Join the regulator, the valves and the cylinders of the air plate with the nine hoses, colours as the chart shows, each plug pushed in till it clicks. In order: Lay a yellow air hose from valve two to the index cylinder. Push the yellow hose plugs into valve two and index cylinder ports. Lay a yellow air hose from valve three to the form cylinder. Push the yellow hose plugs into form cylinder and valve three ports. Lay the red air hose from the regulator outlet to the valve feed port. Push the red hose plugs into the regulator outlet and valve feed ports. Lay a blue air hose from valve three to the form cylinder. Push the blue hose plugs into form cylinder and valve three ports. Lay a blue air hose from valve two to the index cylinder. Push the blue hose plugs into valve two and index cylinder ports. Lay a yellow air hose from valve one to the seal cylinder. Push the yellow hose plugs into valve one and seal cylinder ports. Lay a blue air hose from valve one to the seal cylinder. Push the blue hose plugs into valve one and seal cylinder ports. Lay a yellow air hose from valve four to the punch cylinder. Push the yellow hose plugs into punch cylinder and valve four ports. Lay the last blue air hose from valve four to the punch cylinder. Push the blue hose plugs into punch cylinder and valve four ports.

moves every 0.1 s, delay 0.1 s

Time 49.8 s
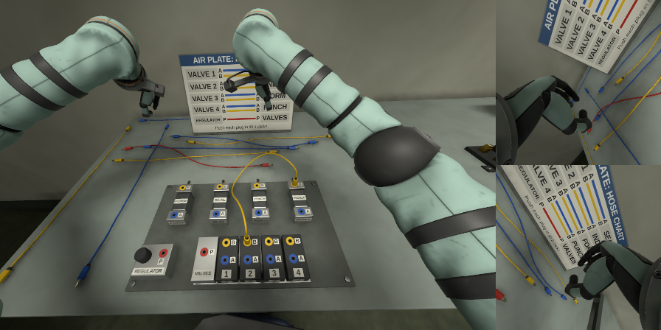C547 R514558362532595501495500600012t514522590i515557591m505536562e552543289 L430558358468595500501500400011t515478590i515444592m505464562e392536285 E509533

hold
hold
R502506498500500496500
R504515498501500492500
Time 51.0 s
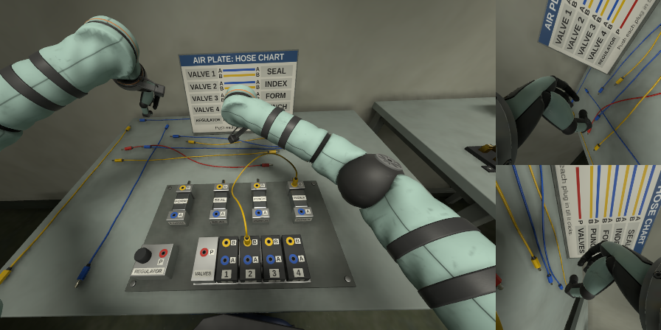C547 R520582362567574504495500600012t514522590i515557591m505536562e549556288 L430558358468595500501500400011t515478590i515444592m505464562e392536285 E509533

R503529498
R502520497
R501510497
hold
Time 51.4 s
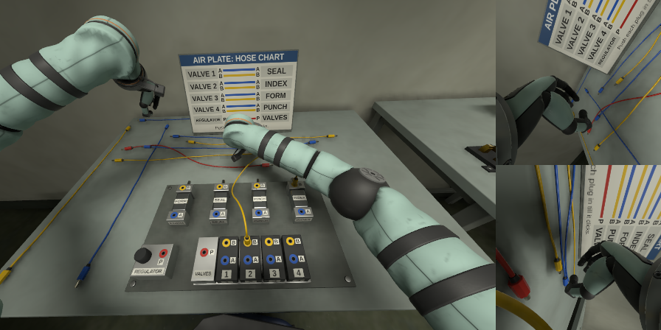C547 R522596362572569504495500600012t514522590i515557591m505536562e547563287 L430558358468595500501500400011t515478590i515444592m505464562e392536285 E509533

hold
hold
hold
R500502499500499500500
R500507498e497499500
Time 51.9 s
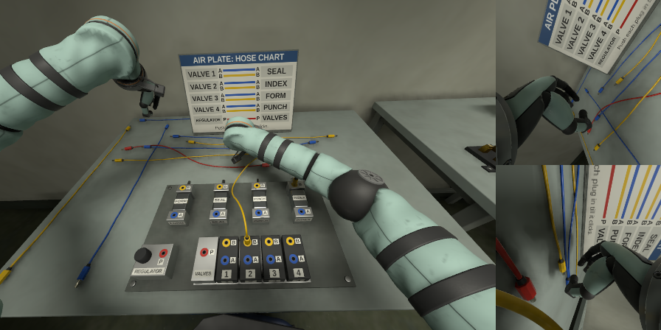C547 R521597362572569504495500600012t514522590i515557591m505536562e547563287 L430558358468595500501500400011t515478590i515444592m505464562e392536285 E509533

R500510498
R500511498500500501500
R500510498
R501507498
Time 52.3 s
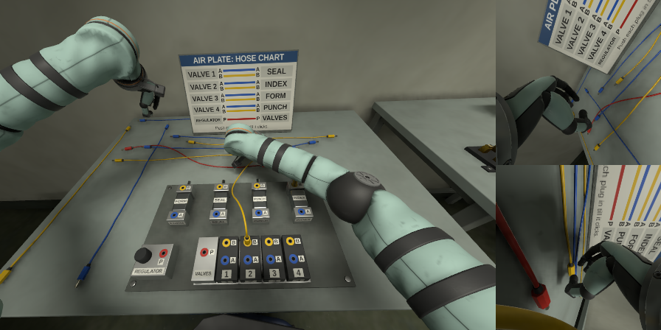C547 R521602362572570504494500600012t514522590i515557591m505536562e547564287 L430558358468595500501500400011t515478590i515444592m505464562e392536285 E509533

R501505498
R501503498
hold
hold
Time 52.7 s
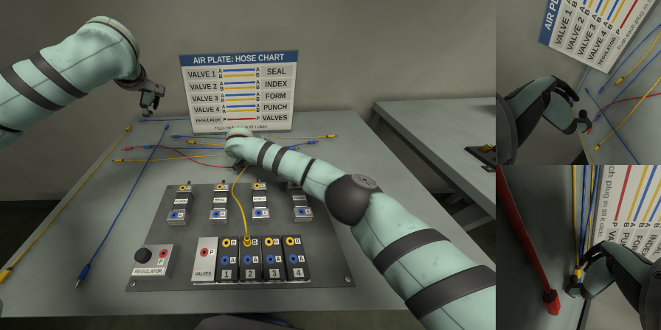C547 R521605362571570504494500600012t514522590i514557591m505536562e546566286 L430558358468595500500500400011t515478590i515444592m505464562e392536285 E509533

R501499498
Rt500502500i500497500
Rt500505500i500495500
hold
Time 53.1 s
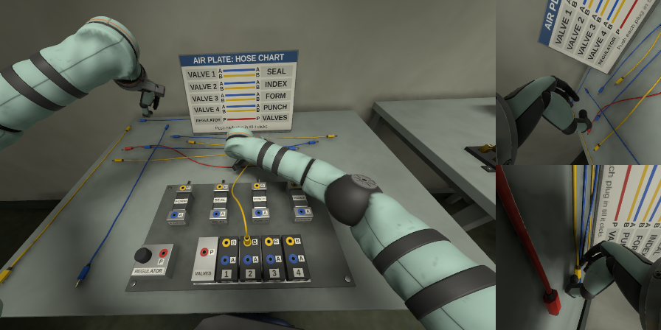C547 R521605362571570504494500600011t514523590i514556592m505536562e546566287 L430558358468595500501500400011t515478590i515444592m505464562e392536285 E509533

Ri501495500
Ri500495500
Rt500501500i500495500
Rt500502500i500495500
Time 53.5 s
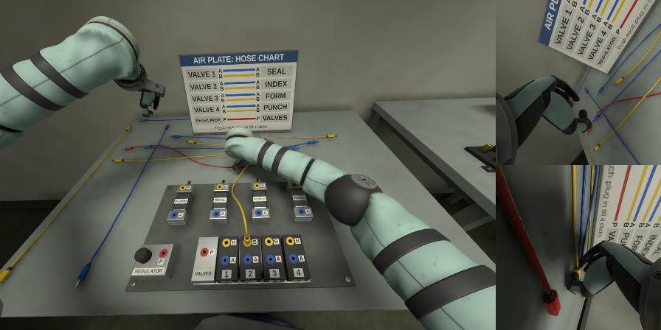C547 R521605362571570504494500600004t514527590i515552592m505536562e546566287 L430558358468595500501500400011t515478590i515444592m505464562e392536285 E509533

Ri500499500
Rt501503498i501494497m500500499
Rt501509495i502489494m500500497
Rt502513493i503485491
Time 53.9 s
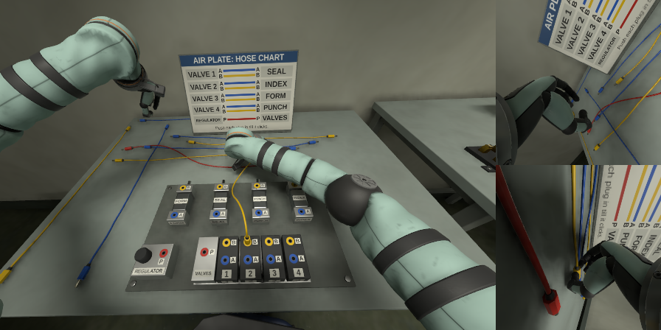C547 R521605362571570504494500600002t515528590i515550592m505536562e546566287 L430558358468595500501500400011t515478590i515444592m505464562e392536285 E509533

Ri503486492m500500497
Rm500500497
hold
Rm500500497
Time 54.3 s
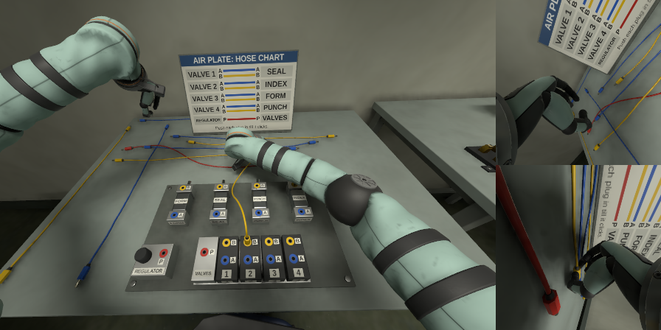C547 R521604362571570504494500600002t515528590i515549592m506536557e546566287 L430558358468595500500500400011t515478590i515444592m505464562e392536285 E509533

hold
R502497498
R504487498m500500498
R506476498t501511494i503487493
R509470498t501507497i502491496m500501498
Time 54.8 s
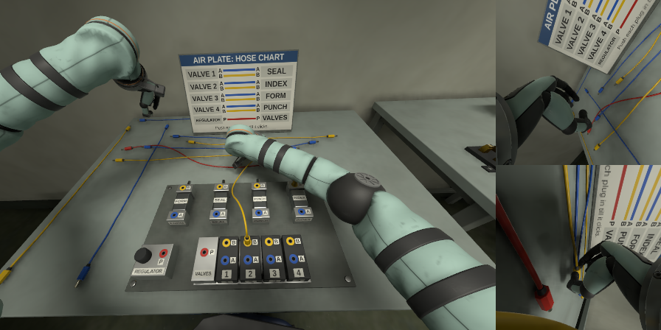C547 R522601362571570504494500600002t515528590i515549592m506537555e547565287 L430558358468595500500500400011t515478590i515444592m505464562e392536285 E509533

R513470498t500506497i501493496
R516474498m500501499
R519478498
R520480498
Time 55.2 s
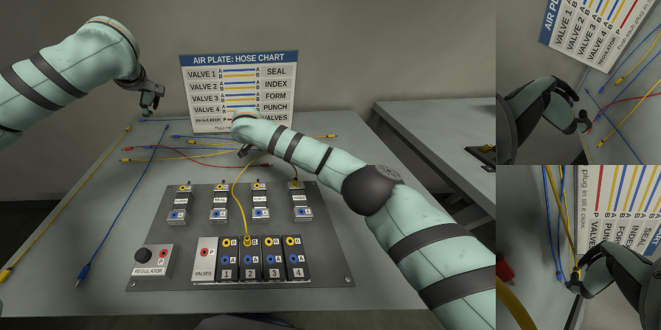C547 R527590362571570504494500600003t515527590i515549592m506538553e553562288 L430558358468595500500500400011t515478590i515444592m505464562e392536285 E509533

R520481498e517491502
R521481499
R521481499
R521481498
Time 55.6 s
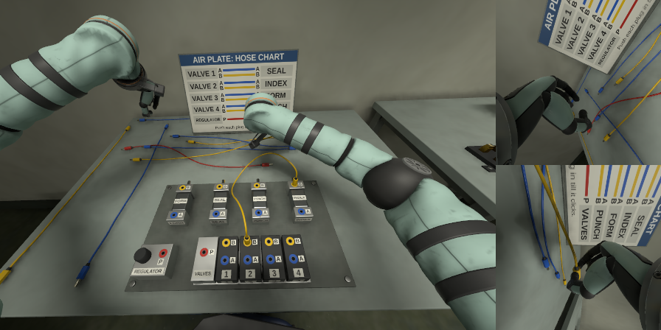C547 R536582362571570504494500600003t515527590i515549592m506538553e562558289 L430558358468595500500500400011t515478590i515444592m505464562e391536285 E509533

R520481498
R521481499
R520481499
R519482498
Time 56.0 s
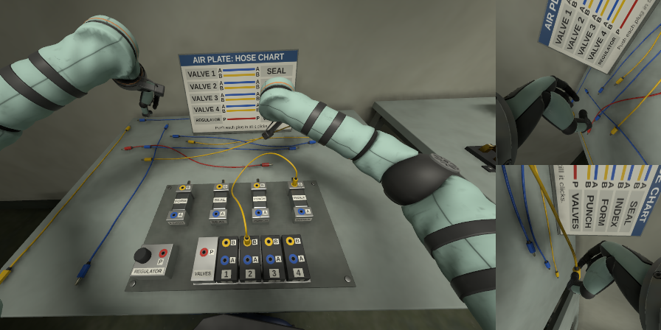C547 R544574362571570504494500600003t515527590i515549592m506538553e569556288 L430558358468595500500500400011t515478590i515444592m505464562e391536285 E509533

R516485498
R509491498
hold
R501498499
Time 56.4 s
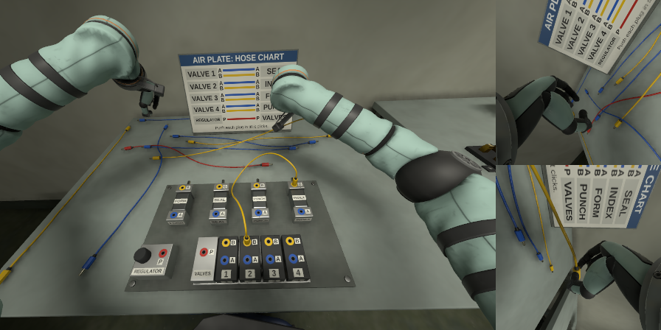C547 R549569362571570504494500600003t515527590i515549592m506538553e573554288 L430558358468595500500500400011t515478590i515444592m505464562e391536285 E509533

hold
hold
hold
hold
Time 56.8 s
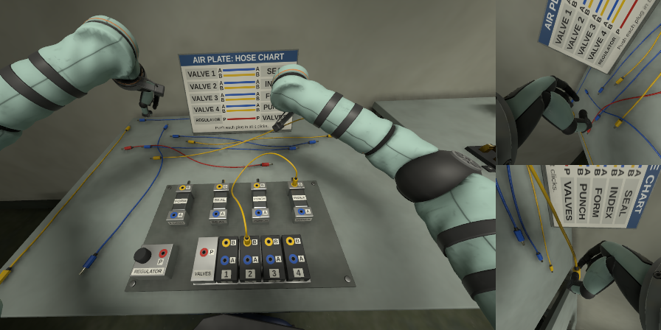C547 R550569362571570504494500600003t515527590i515549592m506538553e573553288 L430558358468595500501500400011t515478590i515444592m505464562e391536285 E509533

hold
hold
hold
hold
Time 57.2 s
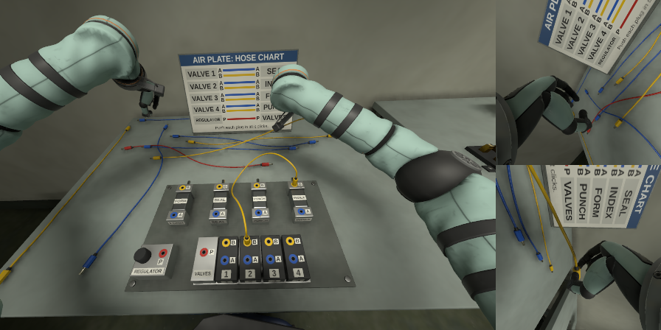C547 R549569362571570504494500600003t515527590i515549592m506538553e573553288 L430558358468595500501500400011t515478590i515444592m505464562e391536285 E509533

L500507498500500504500i500499500
L498518498500500509500
L497527499500499514500
L496533499500499517500
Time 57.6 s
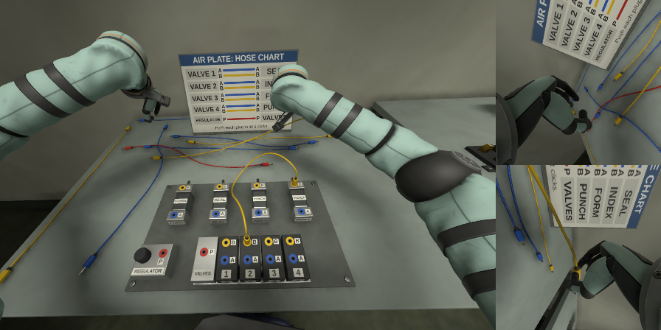C547 R549569362571570504494500600003t515527590i515549592m506538553e573553288 L429564358460592500501500400012t515478590i515443592m505464562e391537285 E509533

L495536499500499518500
L495537499500499518500
L495538498499499517500
L496538498499500514500
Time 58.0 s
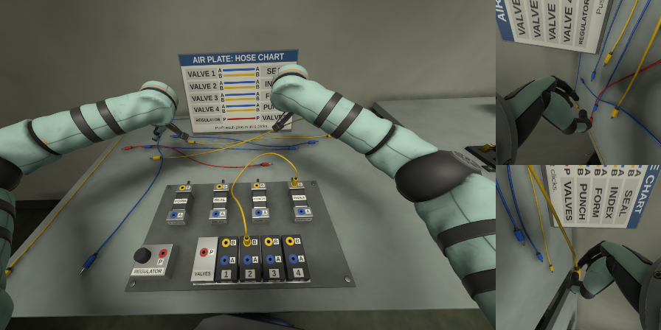C547 R549569362571570504494500600003t515527590i515549592m506538553e573553288 L425580358437578498503500400012t515478590i515443592m505464562e394544289 E509533

L498536498500500509500
L499532498501500505500
L499527498
L500522499500500500500
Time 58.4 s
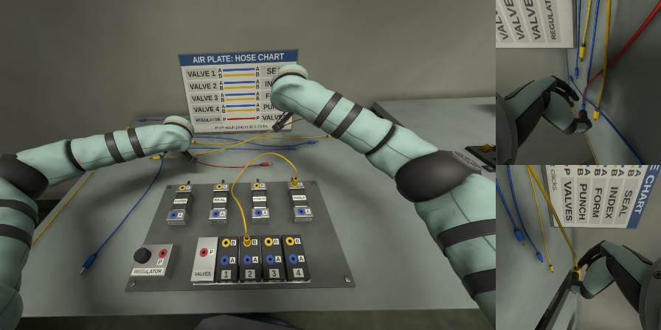C547 R549569362571570504494500600003t515527590i515549592m506538553e573553288 L424595357428569498503500400012t515478590i515443592m505464562e396552291 E509533

L501516499
L500511498
L500506498
L499503499
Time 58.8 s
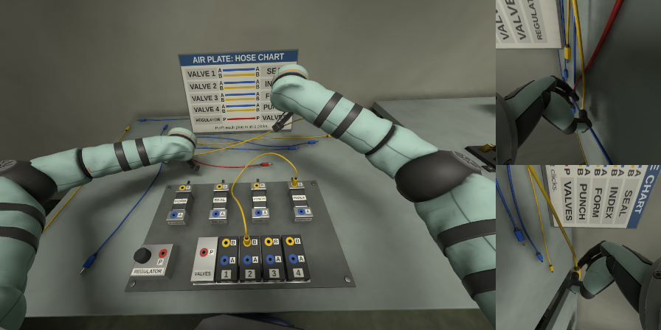C547 R549569362571570504494500600003t515527590i515549592m506538553e573553288 L423603357428569498503500400012t515478590i515443592m505464562e397556291 E509533

L496501499
L492499498
L491497498
L491496499
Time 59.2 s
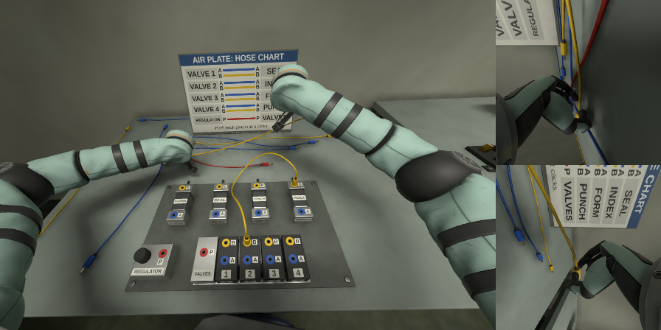C547 R549569362571570504494500600003t515527590i515549592m506538553e573553288 L421604357428569498503500400012t515478590i515443592m505464562e396556290 E509533

L492496499
L492496499
L491496499
L490497498
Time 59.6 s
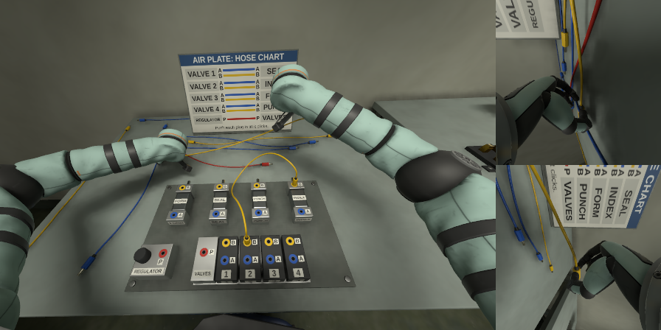C547 R549569362571570504494500600003t515527590i515549592m506538553e573553288 L417603358428569498503500400012t515478590i515443592m505464562e393555288 E509533

L488498498
L487498498i499500500
L486500499t499501500
Rt501507497i501493497 L486501499
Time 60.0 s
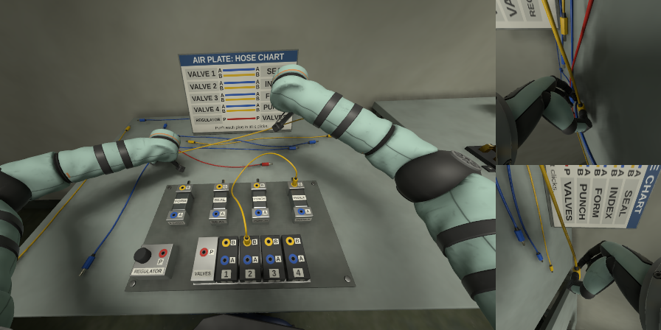C547 R549569362571570504494500600003t515527590i515549592m506538553e573553288 L411603357428569498503500400012t515478590i514443591m505464562e390554285 E509533

L487500498
L487499498
L491498499
L495497499
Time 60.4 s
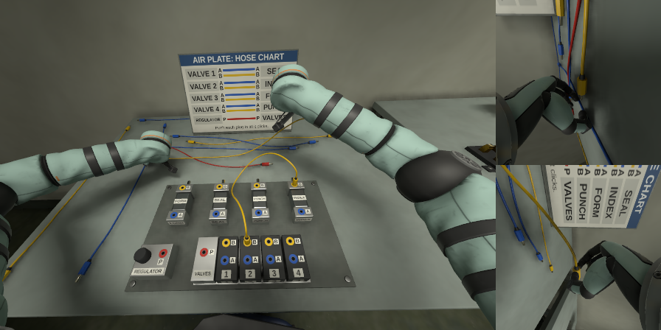C547 R550569362571570504494500600003t515527590i515549592m506538553e573553288 L405604357428569498503500400013t514479590i514443592m505464562e387553283 E509533

L501493499e502496502
L507488499
L512485499
L516484499
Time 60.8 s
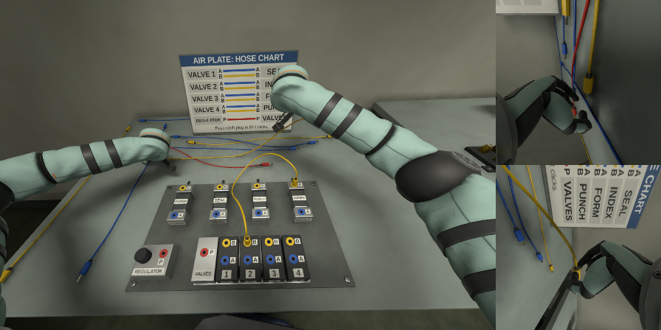C547 R550570362571570504494500600003t515527590i515549592m506538553e573553288 L406601358428570498503500400013t514479590i514443592m505464562e387552283 E509533

L517486499
L514490499
L509494499
L505497498
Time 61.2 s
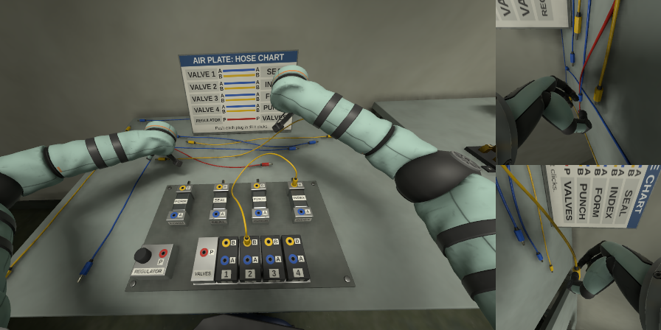C547 R550570362571570504494500600003t515527590i515549592m506538553e573554288 L412597358428569498503500400013t514479590i514443592m505464562e390551285 E509533

hold
hold
hold
hold
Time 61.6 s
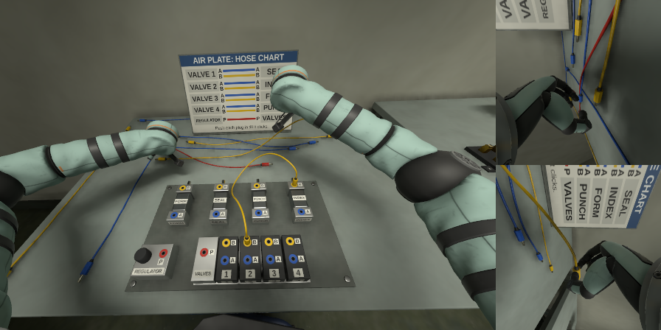C547 R549570362571570504494500600003t515527590i515549592m506538553e573554288 L413597358428570498503500400013t514479590i514443592m505464562e390551286 E509533

L502498499
L507502497
L513507496500501500500
L514510496500502500500
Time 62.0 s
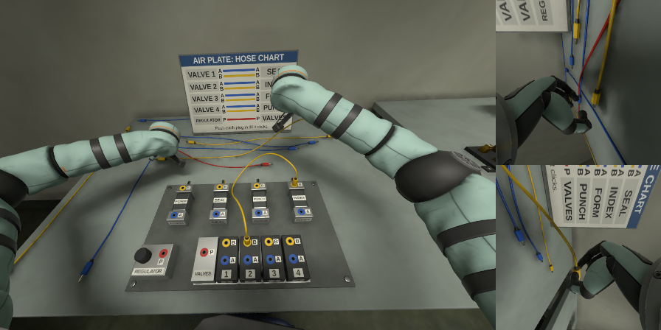C547 R550570362571570504494500600003t515527590i515549592m506538553e573554288 L415598357428570498503500400013t514479590i514443592m505464562e391551286 E509533

L511510496
L506509497
L502508498
L501505498
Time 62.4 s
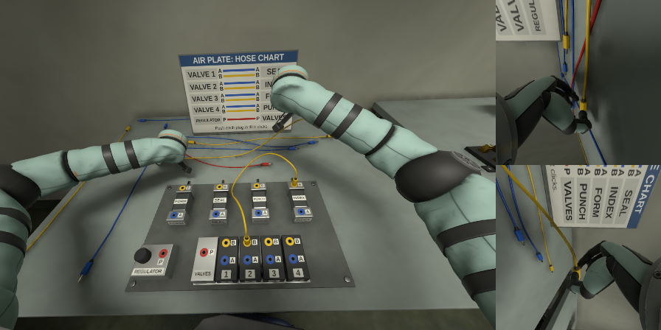C547 R549570362571570504494500600003t515527590i515549592m506538553e573553288 L418603356428569499501500400013t514479590i514443592m505464562e393555288 E509533

L501502499
L501500499
hold
hold
Lt501495500i501505500
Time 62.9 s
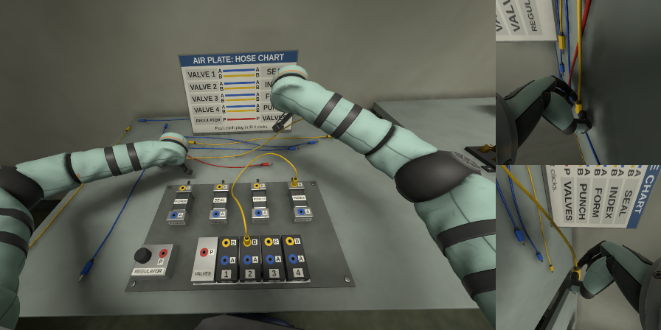C547 R549570362571570504494500600003t515527590i515549592m506538553e573554288 L418605356428569499501500400013t514479590i514443592m505464562e393556288 E509533

hold
Li501505500
Li500505500
Li500505500
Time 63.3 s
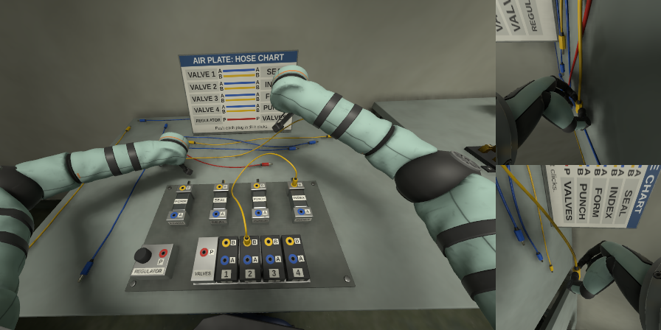C547 R549570362571570504494500600003t515527590i515549592m506538553e573554288 L418605356428570499501500400006t515474590i515447592m505464562e393556288 E509533

Lt500498500i501505500
hold
Lt500499499i500503498
Lt500494497i501507496m500500498
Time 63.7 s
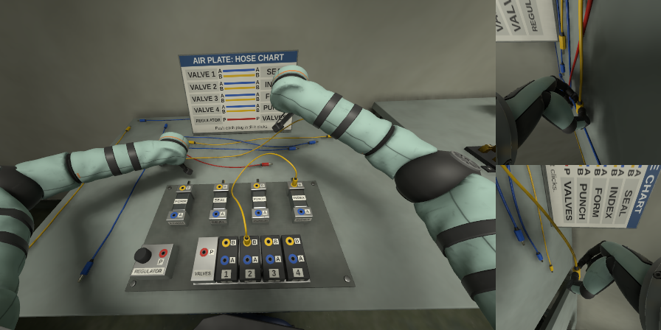C547 R549570362571570504494500600003t515527590i515549592m506538553e573554288 L418604356428570499501500400003t515473591i515451592m506464562e393556288 E509533

Lt501489494i502511493m500500497
Lt502488494i503512493
Lt502487494i503513493m500500497
Lm500500497
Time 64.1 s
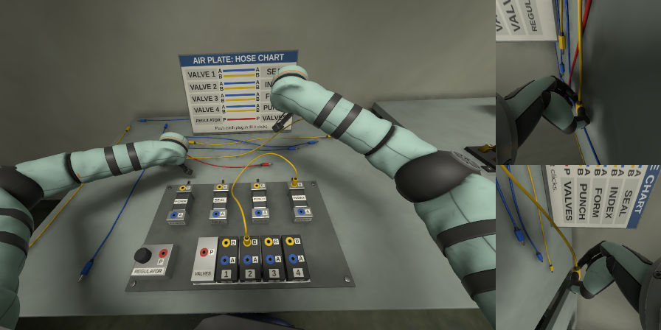C547 R549570362571570504494500600003t515527590i515549592m506538553e573554288 L418605356428570499501500400002t515473590i515451591m506464560e393556288 E509533

hold
Li503513492m500500497
R500493498 L500493499
R500482498 L500481498
R501472496500500502500 L502468498501500498500t501488494i502511493m500500498
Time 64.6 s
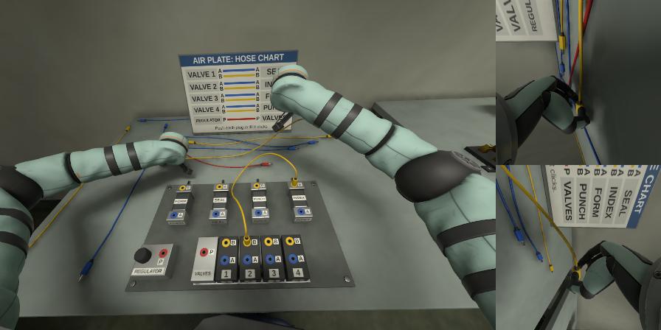C547 R549569362571570504494500600003t515527590i515549592m506538553e573553288 L418604356428570499501500400002t515473590i515452592m506464556e393555288 E509533

R501468491499499506500 L504459499502499495500t501493497i502508496
R500470487499499511500 L507454499503498490500t500495498i499506497m500499498e499478499
R500477485498499515500i502493496e510490498 L509454499504497486500t501495498i497506497
R500482484497499517500i501493496 L510456499504496484500m500499499
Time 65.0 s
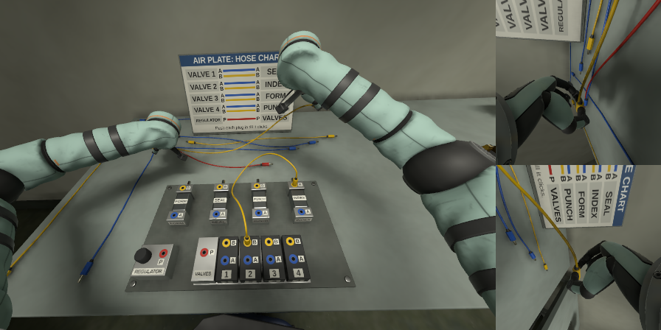C547 R549557359565576504493500600003t515527590i515549592m506538553e574548288 L420588356434575500502502400002t514472590i517452592m506463554e391547286 E509533

R499484483497499517500 L511456500504496483500
R498485483497499517500t501509496i502491495 L511456500505496483500
R499485483497499517500t501510495i502490494 L510457499505496483500
R500485482498499517500t501512494i502489493 L510457499504496483500
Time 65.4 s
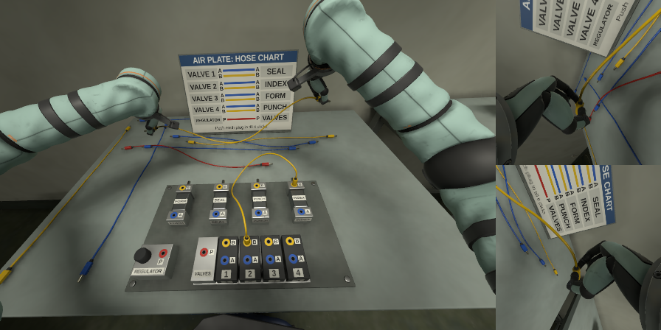C547 R547551353543590502491503600003t515527590i516548592m506538553e580545286 L425570357455589502509507401003t515473590i515452592m506462553e390539284 E509533

R500485482498499517500t501513493i502488492 L511458499504496483500
R500486484497499517500t502514492i503487491 L510459499505496484500
R499487485497499516500 L509462499505497485500
R499489487498499513500t501513494i502488493 L508467499504497487500
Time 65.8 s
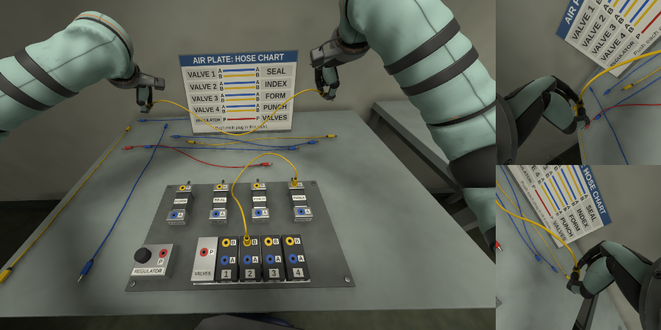C547 R546545346519598499488503599003t515527590i515548592m506538553e587544284 L430553357479598507518510402003t515473590i515452592m506462553e390533283 E509533

R500491490498499510500t500508496i502492496 L506475499503498490500
R501494493499500507500t500507497i500494497 L504484499502499494500
Rt501506497 L502492499
Ri500493496
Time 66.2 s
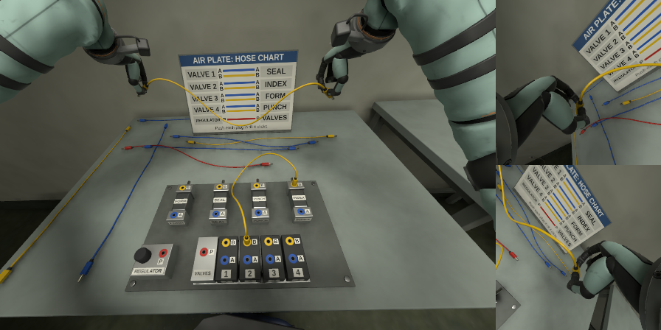C547 R545542342503600497487503599003t515528590i517548592m506538553e591543282 L433542357494599511522512403003t515473590i515452592m506462553e390530282 E509533

hold
hold
R500498498
hold
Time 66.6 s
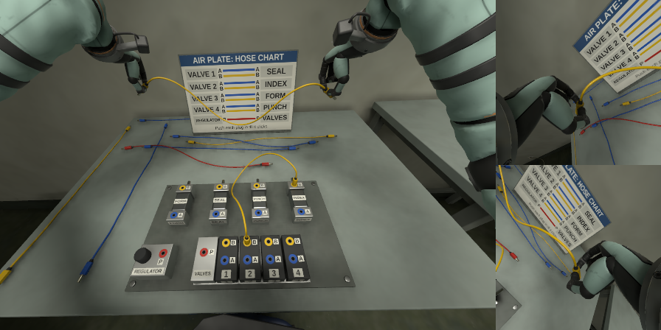C547 R545542342503600497487503599003t515527590i516548592m506538553e591543282 L433542357495599511523512403003t515473590i515452592m506462553e390530282 E509533

hold
hold
hold
hold
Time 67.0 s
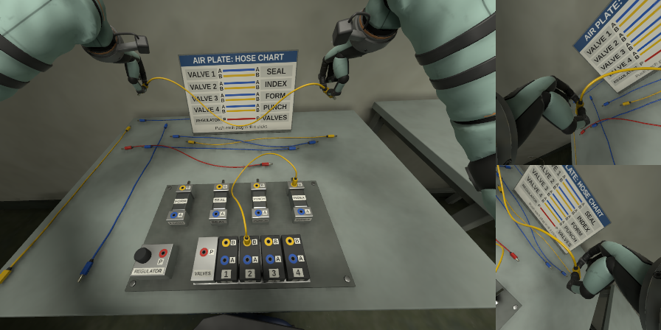C547 R545542342503600497487503599003t515527590i516548592m506538553e591543282 L433542357495599511523512403003t515473590i515452592m506462553e390530282 E509533

B499500500
B491502502
B477506505
R499496494500500500500 B463509508
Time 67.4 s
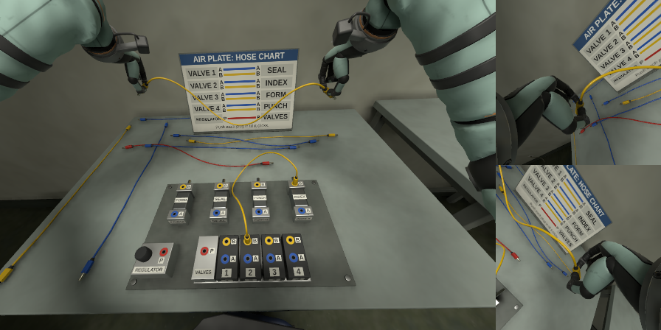C547 R545542341503600496487504599003t515527590i516548592m506538553e590543281 L433542357494599510523511403003t515473590i515452592m506462553e390530282 E508533

B452511511
B446512513
B444513513
B448512511
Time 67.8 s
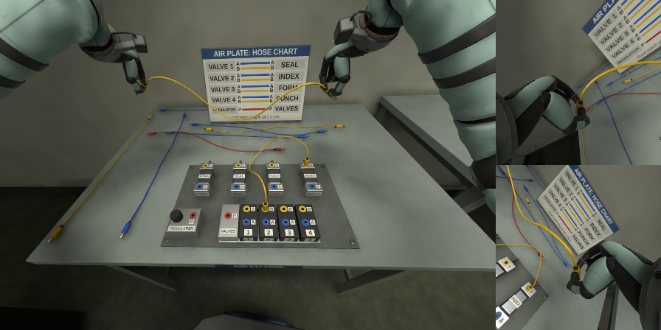C546 R545541341503600497487503599003t515527590i516548592m506538553e593543285 L433541357495599511523512403003t515473590i515452592m506462553e392530286 E509533

B457510509
B468507507
R503501503 B482504505
hold
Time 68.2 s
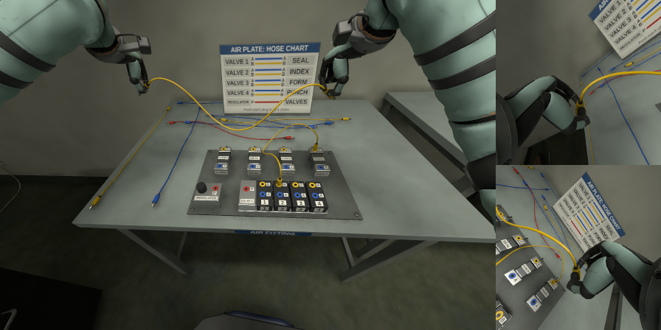C546 R545542343503600497487504599003t515527590i516548592m506538553e592544285 L433542358495599511522512403003t515473590i515452592m506462553e392531286 E509533

hold
hold
hold
hold
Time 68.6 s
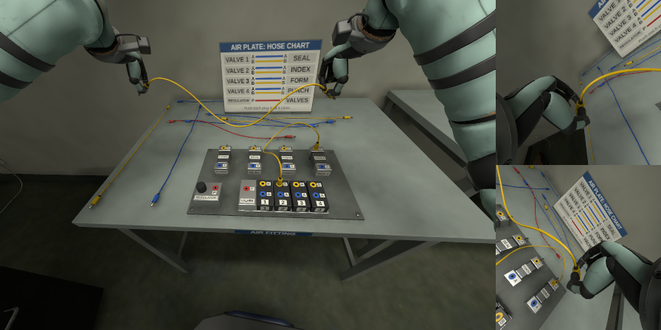C547 R545542342503600496487504599003t515527590i516548592m506538553e590543281 L433542357494599510523511403003t515473590i515452592m506462553e390530282 E509533

hold
hold
hold
hold
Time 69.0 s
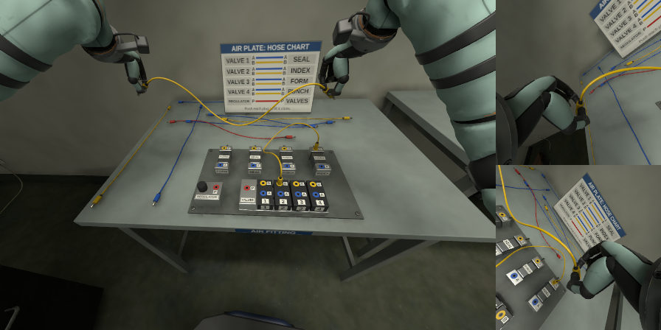C546 R545542342503600496487504599003t515527590i516548592m506538553e591543283 L433542357495599511523512403003t515473590i515452592m506462553e390530283 E509533

hold
hold
hold
hold
